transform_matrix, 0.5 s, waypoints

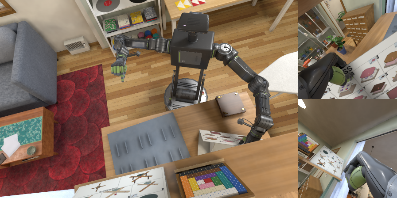R 477 -331 1381, 90 25 -35, 34 8 94, 0, tips 21 44 80, 17 48 125, 6 44 74, -10 40 67, -22 38 60. L 644 385 1094, 0 -14 -99, -100 1 -1, 2, tips 16 -31 125, 22 -52 126, 5 -44 124, -12 -45 121, -28 -48 109. Base. Camera 898 49 2226, -36 -22 -91, -24 96 -14
right matrix: -0.264 0.337 0.904 0.477 0.965 0.079 0.252 -0.331 0.013 0.938 -0.346 1.381; gripper: 0.000; thumb: 0.021 0.044 0.080; index: 0.017 0.048 0.125; middle: 0.006 0.044 0.074; ring: -0.010 0.040 0.067; little: -0.022 0.038 0.060
left matrix: -0.015 -1.000 0.005 0.644 -0.990 0.014 -0.143 0.385 0.142 -0.007 -0.990 1.094; gripper: 0.002; thumb: 0.016 -0.031 0.125; index: 0.022 -0.052 0.126; middle: 0.005 -0.044 0.124; ring: -0.012 -0.045 0.121; little: -0.028 -0.048 0.109
base: 0.000 0.000 0.000

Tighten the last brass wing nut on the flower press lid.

right matrix: -0.263 0.338 0.903 0.478 0.965 0.081 0.251 -0.331 0.012 0.938 -0.347 1.380; index: 0.018 0.047 0.125; ring: -0.010 0.040 0.066
left matrix: -0.025 -0.999 0.040 0.647 -0.990 0.019 -0.137 0.384 0.136 -0.043 -0.990 1.093; gripper: 0.006; thumb: 0.016 -0.027 0.125; index: 0.022 -0.057 0.127; middle: 0.005 -0.048 0.124; ring: -0.012 -0.049 0.121; little: -0.028 -0.052 0.109
